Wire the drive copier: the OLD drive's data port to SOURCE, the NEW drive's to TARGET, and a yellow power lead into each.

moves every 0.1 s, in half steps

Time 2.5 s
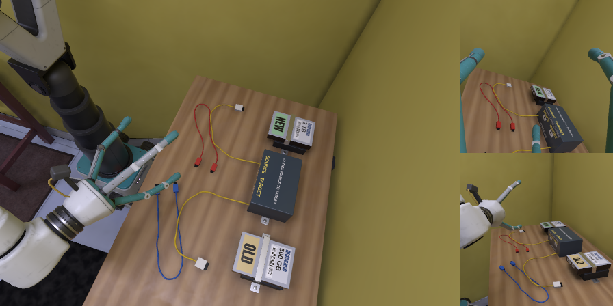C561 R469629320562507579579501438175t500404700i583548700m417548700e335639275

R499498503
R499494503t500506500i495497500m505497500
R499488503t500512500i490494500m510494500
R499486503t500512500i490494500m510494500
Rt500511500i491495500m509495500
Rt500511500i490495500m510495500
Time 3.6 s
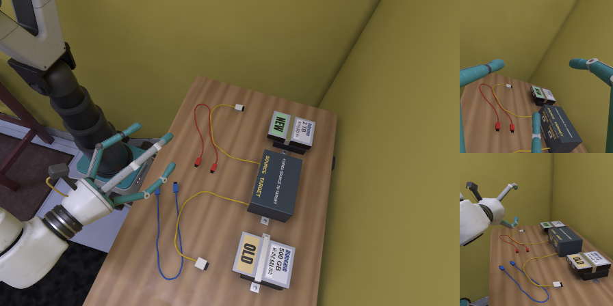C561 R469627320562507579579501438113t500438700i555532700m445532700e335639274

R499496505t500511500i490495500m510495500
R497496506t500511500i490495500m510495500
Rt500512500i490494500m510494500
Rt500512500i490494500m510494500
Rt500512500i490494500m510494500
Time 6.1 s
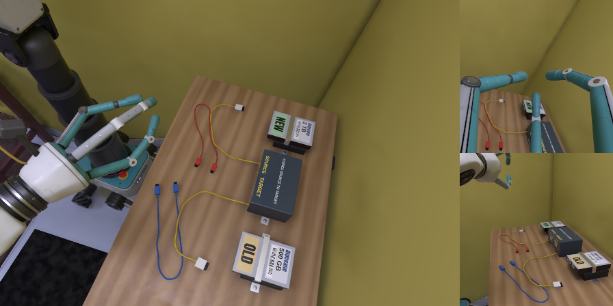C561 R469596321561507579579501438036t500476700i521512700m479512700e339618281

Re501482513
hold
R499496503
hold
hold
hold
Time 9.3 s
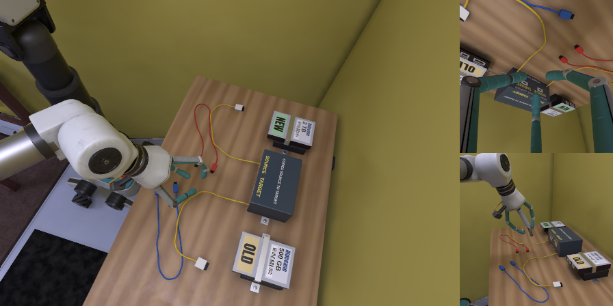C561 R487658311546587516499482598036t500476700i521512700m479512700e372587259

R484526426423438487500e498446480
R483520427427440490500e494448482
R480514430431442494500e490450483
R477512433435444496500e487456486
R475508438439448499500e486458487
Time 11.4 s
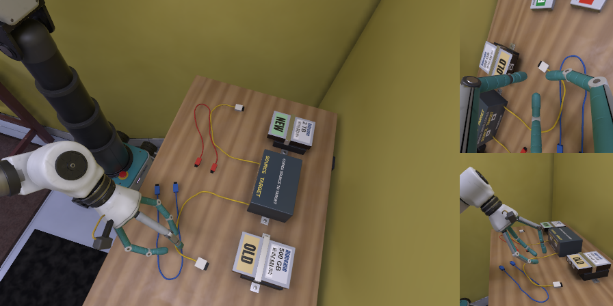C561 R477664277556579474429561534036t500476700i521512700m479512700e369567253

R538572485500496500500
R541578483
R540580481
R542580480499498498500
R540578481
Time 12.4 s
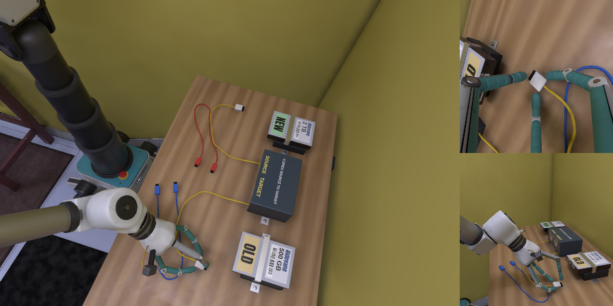C561 R492694270556579476427561531035t500476700i521511699m479511699e386581259

hold
Ri500503501m500503501
hold
Ri500504501m499504501
Ri500505501m499505501
R500502500
R500498500i501506501m499505501
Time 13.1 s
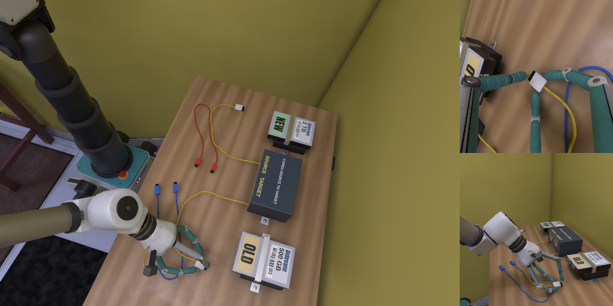C561 R493695270557579476428561531034t500476700i521510699m479510699e386581260

R498498501t500505500i496501501m504500501
Ri496499501
R497502502t500504500m504499500
Rt500503499i496499499m504499499
R498502504t500507498i491497497m509496497
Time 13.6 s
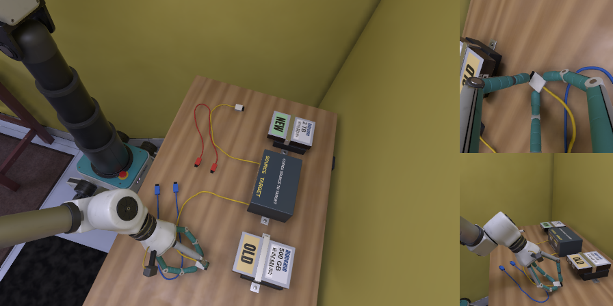C561 R492695270556579476427561531026t500482699i518508699m482509699e386581260

Rt500499500i498501500m502501500
Rt500497501m502502501
Ri498503501
Rm502503501
Ri497503500
Ri497504500m502503500
hold
R497496502i496504500m502504500
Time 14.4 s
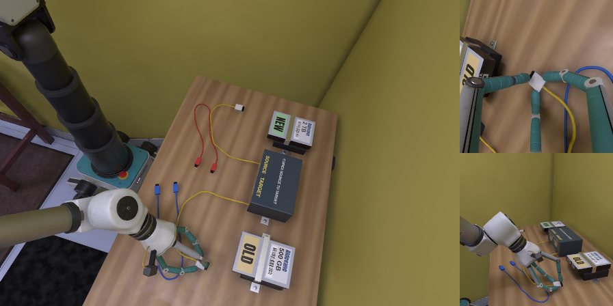C561 R493695270557579476428561531025t500481699i517508699m483508700e386582260

R497480502m503504500
R499462505498498501500
R506450515497488499500i496502500
R515452526499476498500i496500499m504499499
R521464536500466500500i495499499
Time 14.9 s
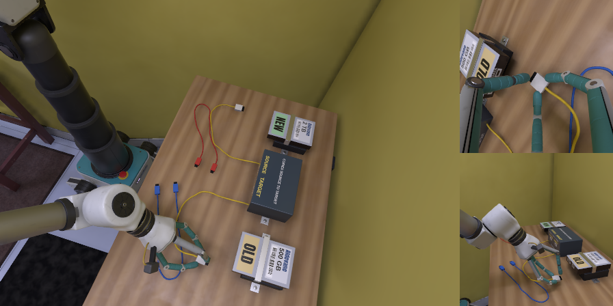C561 R494688273559579480425562525028t500481699i517513700m483512700e384578258

R526474540500462500500i495498499m504498499
R528480544500458500500i495498499m505498499
R529482546500458500500i495497498m505497499
R528484544500456500500
R528486544500458500500m506497498
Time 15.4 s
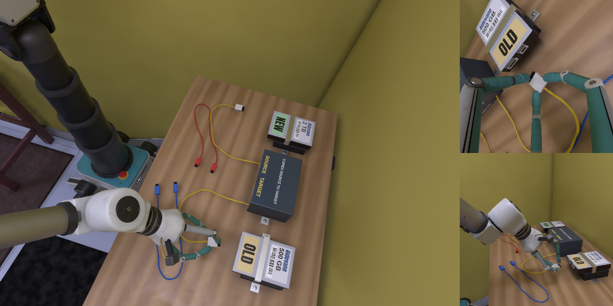C561 R500684282561579497421562504026t500481699i517510700m482510700e387573257

R526492545500458500500i495498498
R525496546500458500500
R521502548500456500500
R519506549500456500500m507499498
R517510548500458500500i494499499
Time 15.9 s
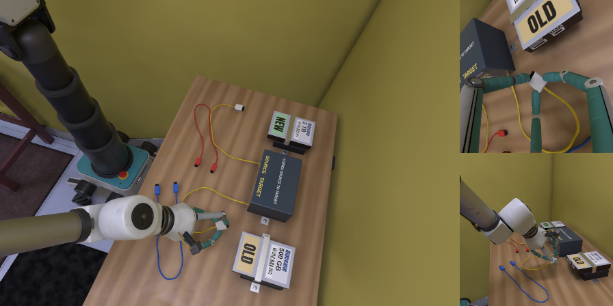C561 R505685294559579518425562476025t500481699i517509699m483509700e395569259

R518510550500458500500
R517510548500458500500
R517510545500460500500
R512524537500468500500i493500498
R508534525500478500500m507499498
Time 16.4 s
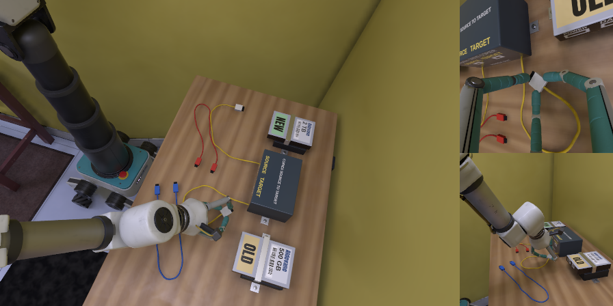C561 R508689303552579534434562456025t500481699i517509700m483509700e406568263

R502540515
R500534507t500497500i496501498m504500498
R499522503t500493500i500504499m500503499
Ri501504499m499504499
Rt500496500i501503499m498503499
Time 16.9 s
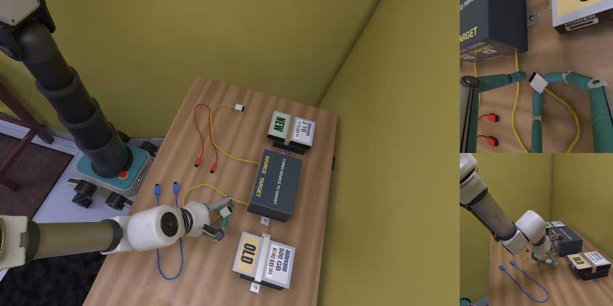C561 R509694304551579535436562455033t500475699i518512698m482512698e408573266

Ri502503500m498503500
Ri503503501m497502501
R497496502i504502501m497502501
R490480499m496502501
R485462495i504502501m496503501
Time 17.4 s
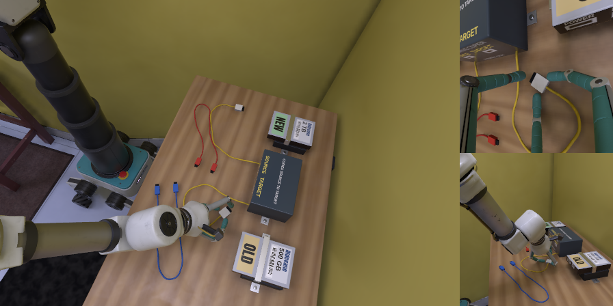C561 R508693304551579535436562455039t500474699i522514699m478514699e408573265

R480440489m498501501
R477430488i501499501m500499501
R479434487
R482446490
R488466495
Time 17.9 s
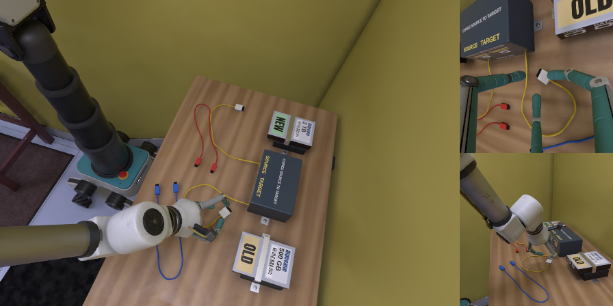C561 R504681301551579535436562455040t500474699i523513700m478513700e403562261

hold
hold
hold
hold
R480482502505496497500
R459468505510492497500t500503500i497498500m503498500
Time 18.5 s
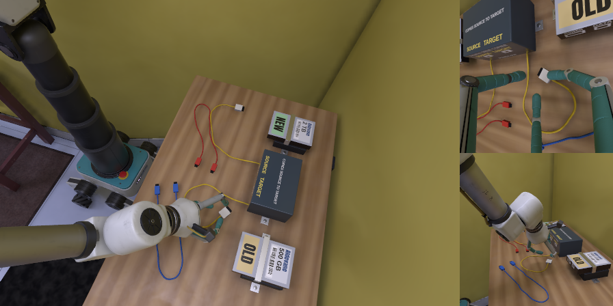C561 R503679301551578536436562455040t500474699i523513700m478513700e402560260

R435460503514482492500t500505500i495497500m505497500
R422462506514470487500t500505500i495497500m505497500
R421472504509460488500t500501500i499499500m501499500e428516480
R428478503505454488500t500507498i490495497m510494497e441518486
R437486502499452491500t500502500i498499500m501499500e461518493
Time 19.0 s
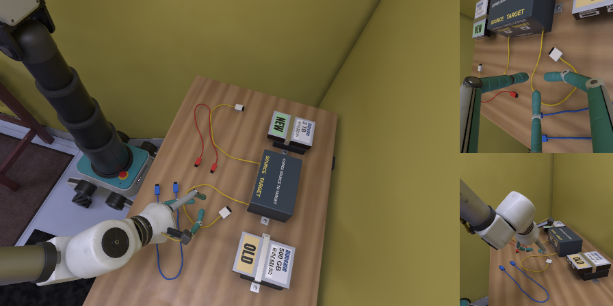C561 R489672303547571552451570447025t500480699i516509699m485509699e387560255

R442494504496452493500t500504499i494497498m506496498e475518496
R448498507494452497500t500498501i503502501m496502501e491520501
R452504509491452501500t500499501e502522503
R459510510490452503500e516524507
R464516514489454504500e524526509
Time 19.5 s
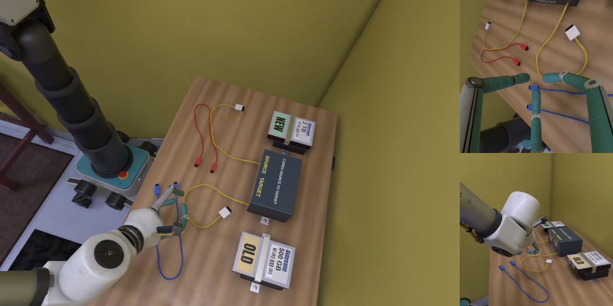C561 R476672304528573562475568431024t500481700i516509699m484509699e385564255

R470522515490454506500e538522513
R476526519489458509500e547524517
R484532521491466508500e548528518
R493532520492476507500e541526518
R495522515496486505500
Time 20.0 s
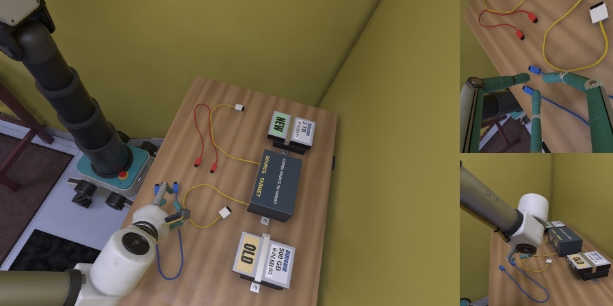C561 R470679308507578562492562422024t500481700i516509699m484509699e393568258

hold
hold
R498498504
hold
hold
R502510515500492500500
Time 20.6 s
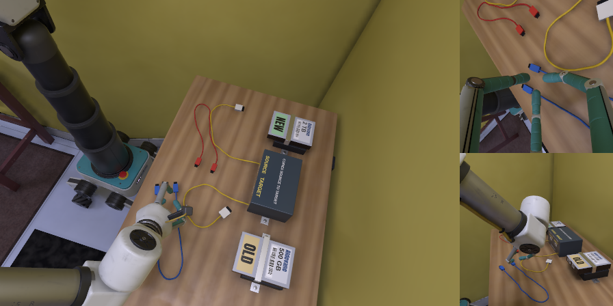C561 R470681308504579561494562421024t500481700i516509699m484509699e395569259

R504522527500484500500
R508536542500476500500
R510542550500472500500
R510546552499470498500
R506546550499474498500
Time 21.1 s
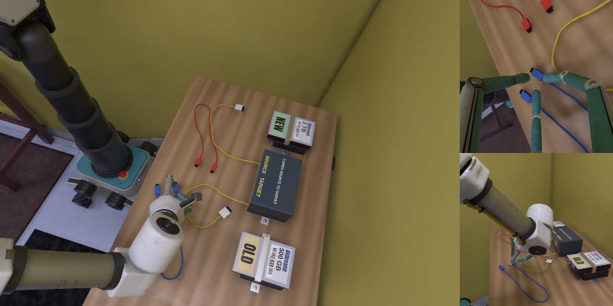C561 R471688316494579562507562422024t500481700i516509699m484509699e405575264

R503542540497482499500
R500534528t500503500i498499500m502499500
R499522514500496500500t500505500i496498500m504498500
R498512504i496498500m504498500
Rt500503499i497498499m504498499
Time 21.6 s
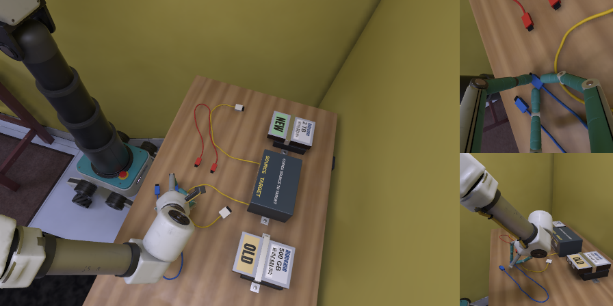C561 R471695321489579561514562422016t500486700i513507699m487506699e410580269

R498504501t500507497i492496497m508497497
Rt500507497i490496497m510496497
Rt500506498
hold
Rt500501500
Rt500493503i500504501m500504501
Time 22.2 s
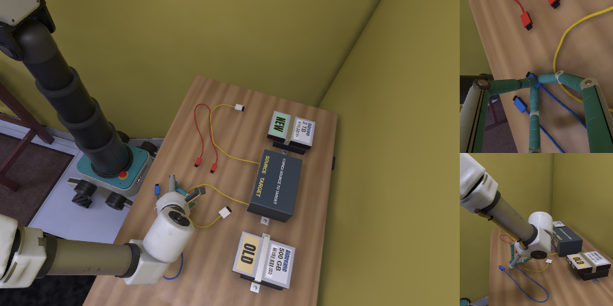C561 R471696321489579561514562423007t500494697i512503698m488503698e410581269

Ri500505502m500505502
Ri500505502m501506502
Ri499505502
R498492501499502498500t500499500i499505501m501506501
R498478497502506496500i499506501
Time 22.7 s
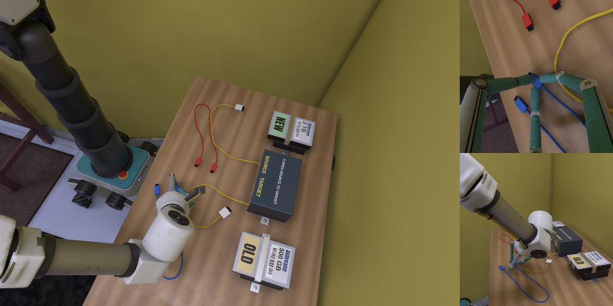C561 R471695321490579561514562423015t500487699i512507700m487507700e410581269

R499464491505516493500m502506500
R502458487510526489500
R503458485513536490500i498500499m503500499e428490463
R502464483515540489500i497498499m503498499e424492466
R505468481513544490500m503497499e422496469
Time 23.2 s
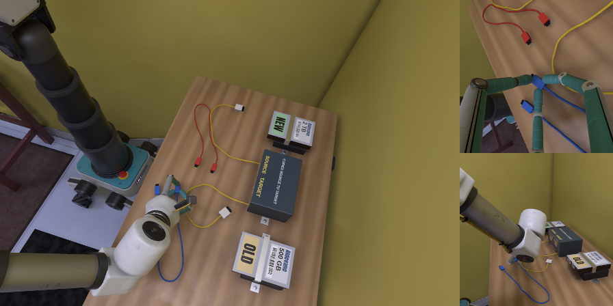C561 R473687318509574567501567426018t500487699i513510701m488510700e398578262

R507472480513544490500i497497498m503497499
R507474477512546493500m503497499
R509478476511546496500i497498498
R509480476510546497500i497498499m504497499
R512480477510546497500
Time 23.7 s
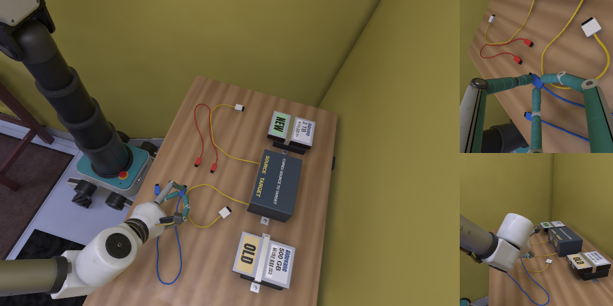C561 R477682313532568566483573433015t500487699i512507699m487507700e382578258

R514480476508546498500i496499499m504498498
R515482475507546500500
R517482474508546502500
R518484476506546503500
R517486474507546505500i495499499m504500499
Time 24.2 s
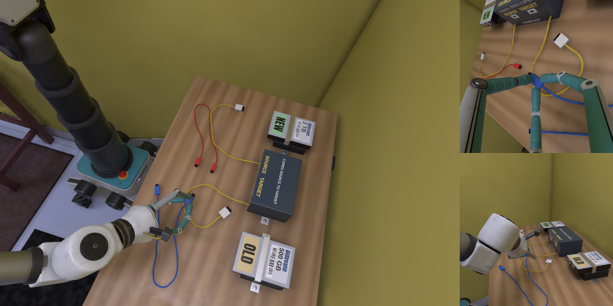C561 R482679306554565554460576449015t500487699i513507699m488506699e372578256

R521484472506546506500
R522486471505546509500
R527484470505546509500
R529486471504546511500i495499499m505500499
R530486468503546512500
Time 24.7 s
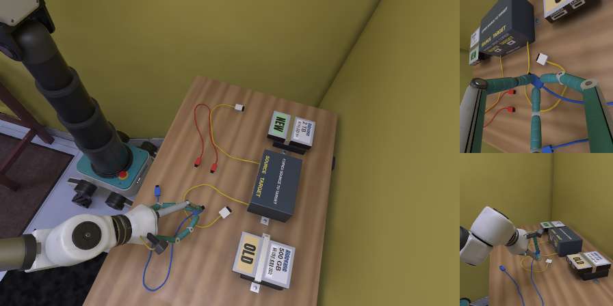C561 R488677299564566538442575467015t500487699i512506700m488506699e369576255

R532488467502544515500i494500499
R535488468502544515500
R538488466501544518500e559456498
R539490463500542521500
R541492462499542522500
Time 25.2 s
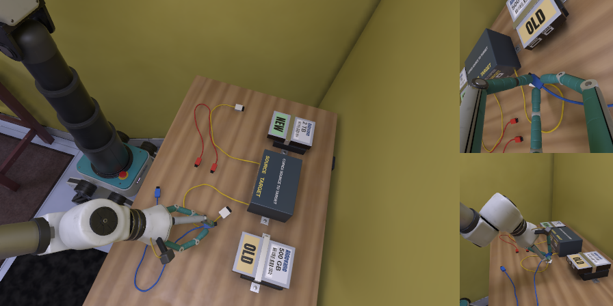C561 R497675289564575517425566492015t500487699i512507700m488507700e379567255

R544492460495540524500e585442511
R547494461495540526500i494499498m506499499e592450518
R549494462495540526500e596450525
R550498466494538529500e598458533
R551500468493536527500e598472537
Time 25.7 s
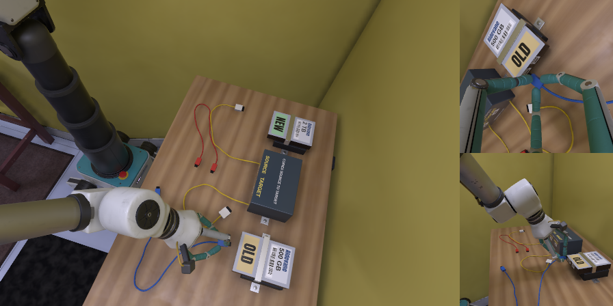C561 R506676278551586497415551513015t500487699i512507700m488507700e399557259

R549500476494532525500m507499498e588484539
R543502482495526519500i494499498e566500533
R533498490495518512500e545508525
Re521514513
hold
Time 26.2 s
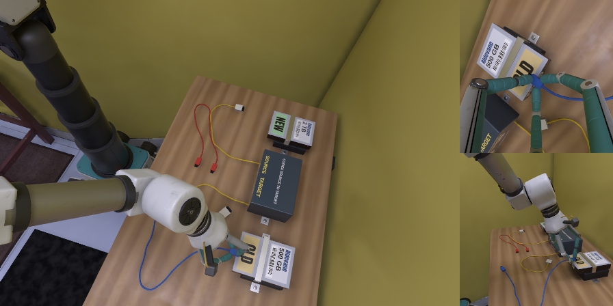C561 R513677274541591488413542525015t500487699i512507700m488507700e412556265

R500498500500500500500
Rm507499497
Rm508499497
hold
hold
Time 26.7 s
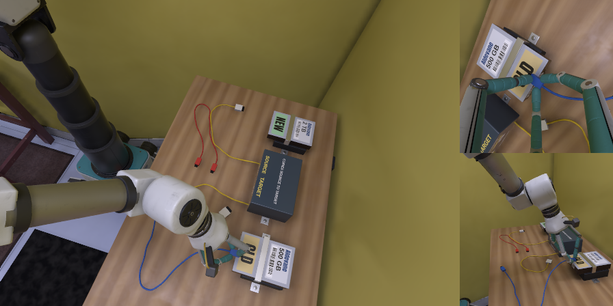C561 R514677274541591488413542525014t500487699i512507700m488507699e412556265

R501502502500500504500i493499498
R504506500502502511500e521504513
R509510499504502514500
R508512502505500516500e530510520
R505516501e521514516
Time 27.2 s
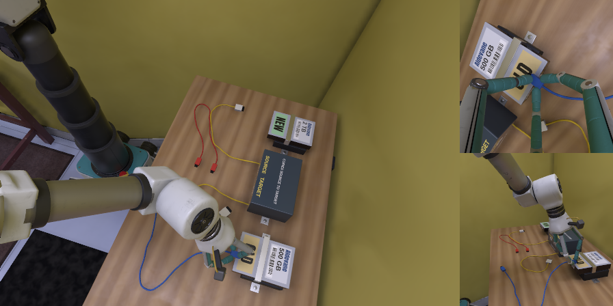C561 R515679274534594490410535526014t500487699i512507700m488507699e416557267

R502516503i492499498e507526508
R496516500497500490500m507499498e475542489
R490514503492502475500t500497500i495500497m505501498
R486516504489502465500i495500498m504501499
R487516505488500460500m504501499
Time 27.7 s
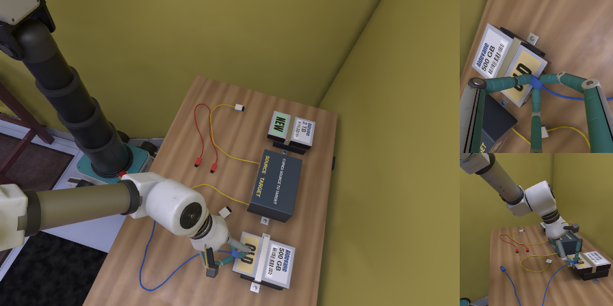C561 R515681274545588486415547525015t500485699i512506698m488507699e410565265

R487516505489500458500t500498501i496501499
R487516505489500458500t500498501i497502499m504502499
R487518505489500458500t500498501i497502500
R487518505489498458500m503502500
R489520504489498458500i498503500m503502500
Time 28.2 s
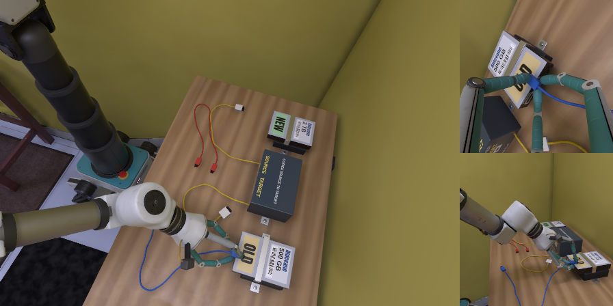C561 R514683274569570480433571520017t500481700i510508699m490509699e394582262

R489518504488498460500t500501500i499501500m499500500
R490514506493500472500t500502500i503500501m497499501
R493508504495500484500t500503499i504499501m496499501
Rt500505499
R498502504t500507498
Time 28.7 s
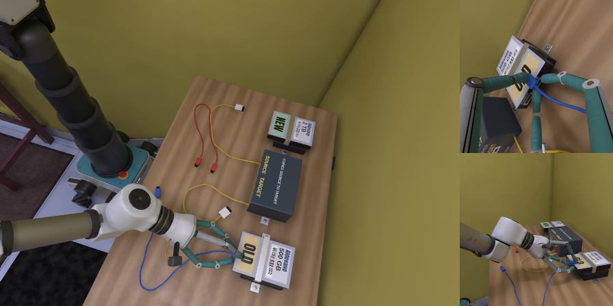C561 R514684274579557477445582516022t500480701i513508699m487508699e387593265

Rt500507498
Rt500508498
Rt500503499i496498500m504497500
Rt500502499
Ri496498500m505498500
Rt500502499i496497500m505498500
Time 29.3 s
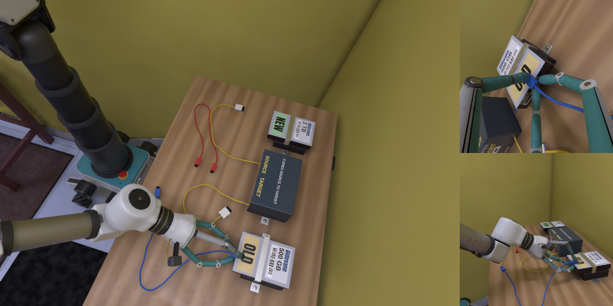C561 R514684274579557477445582516016t500479700i510506699m491505700e386593265

Rt500502499m504498500
Rt500502500i496498500m504497500
Rt500501500i496498500m505497500
Ri496498500m500499499
Rt500508498i495497498m507496497
Rt500510497i492496496m510494495
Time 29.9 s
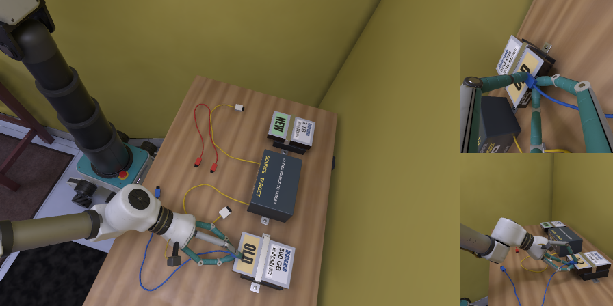C561 R514685274579557477445582516010t500477700i504503700m494503699e386593265

Rt500510497m510495496
hold
R494498506i492496496
R483494507t500509498i491495496m511494496
R474494511500500496500i490495496
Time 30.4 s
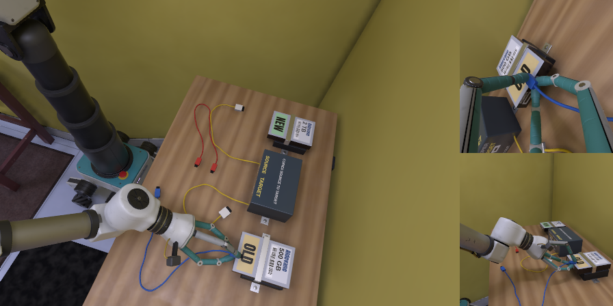C561 R513684274579557477445582516007t500480699i504501699m495501699e386593265

R469494514496498489500i491497497m510496496
R469496511494500482500t500506498i492497497m508497497
R476496510493500476500
R482500508492500475500t500507498i490496496m510495496
R483506507492500475500t500508498i489495495m511494495
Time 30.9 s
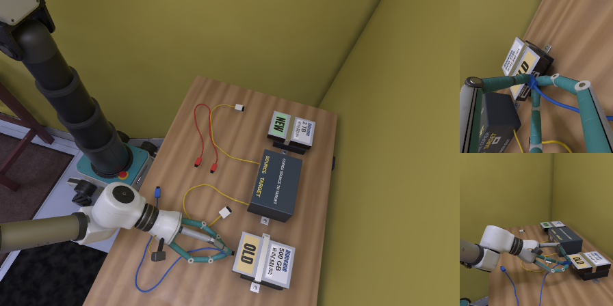C561 R508683275584548475454588513005t500482699i505501699m496501699e379597265

R488512507494500474500t500509498i488494495m513494495
R490520506493500472500t500510497i486493494m514493494
R491524505492498475500t500511497i485493494m515492493
R494524506493498476500t500512496i483492492m517491492
R495516503495500484500t500513496i482491492m518490492
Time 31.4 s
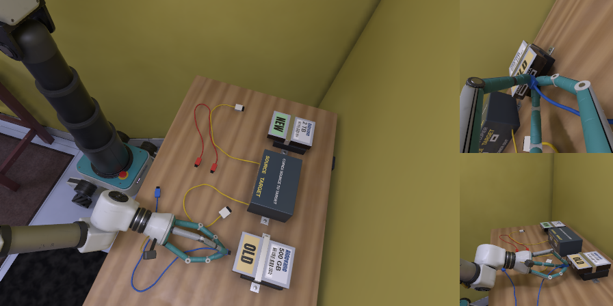C561 R506687276592528473473596508004t500484699i504501699m496501699e379605271

R498508504497500490500t500514495i481490491m519490490
Rt500515495i480490490m521489490
Rt500516495i478489490m522488489
Rt500517494i477488488m523487488
Ri476487488m524487488
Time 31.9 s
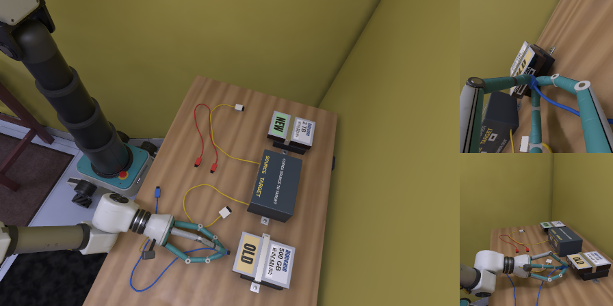C561 R506688276593524473477597506003t500485698i504501699m497501699e380608272

Rt500518493i474487487m525486486
R505498504503506501500t500519493i473486486m527485486
R509500504505510501500t500520493i472485485m528484485
R513500506505514501500t500521492i471484484m529484484
R514500504505514501500t500522491i470484483m530483482
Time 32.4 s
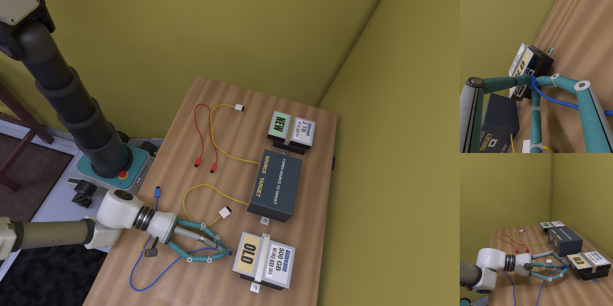C561 R508688276591526468476597510002t500485698i504501699m497501699e380609274

R513500502t500523491i468483482m531482482
R511498498502506499500t500524491i467482481m532482481
R508498498t500525490i466482480m534481480
R511498498500502500500t500526490i465481479m535480479
R512498500t500527489i464480478m536479478e514496501
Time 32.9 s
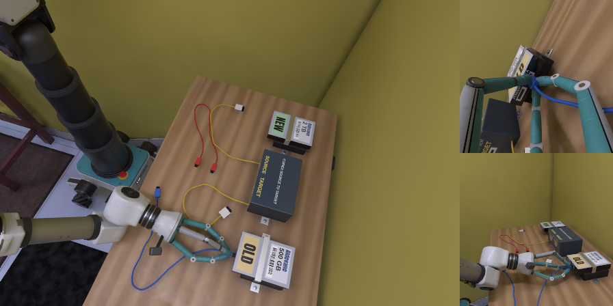C561 R510689275590526465477597512002t500486698i504501698m497501699e382611275

R513496499t500528488i463480477m537479476
Rt500529488i462479476m538478476
Rt500529488i460478475m539477475
Rt500530487i459477473m540476473
Ri458477472m541476472
Rt500531486i457476471m542475471
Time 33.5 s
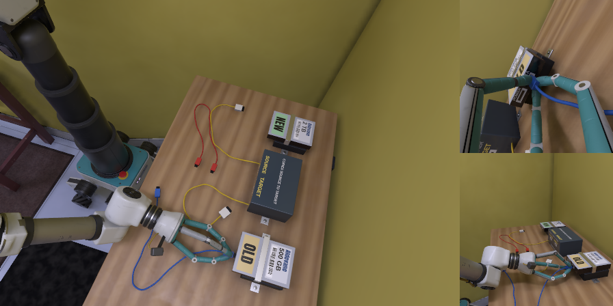C561 R511689275590526465477596512001t500487697i504502698m498502698e384610275

Rt500532485i456475470m543475470
R511494503500502500500t500533485i455475469m544474469
R518492503500504500500
R523488503500506500500
R528486500
